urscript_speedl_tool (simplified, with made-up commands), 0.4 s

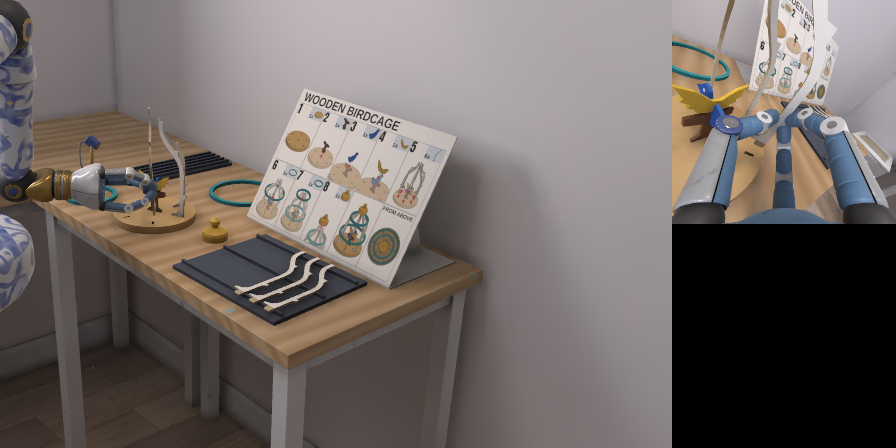R -336 584 1530, 98 6 17, 17 -2 -98, 6, tips 0 -14 146, 8 5 144, -8 4 146. Base. Camera 1478, 2 38 92, 100 -6 0

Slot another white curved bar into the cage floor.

speedl(in_tool([-0.016, -0.009, -0.001, 0.00, 0.00, 0.01]), a=5)
rq_move(206)
set_thumb([0.000, 0.000, 0.000])
set_index([0.000, 0.000, 0.000])
set_middle([0.000, 0.000, 0.000])
set_base([0.000, 0.000, 0.000])
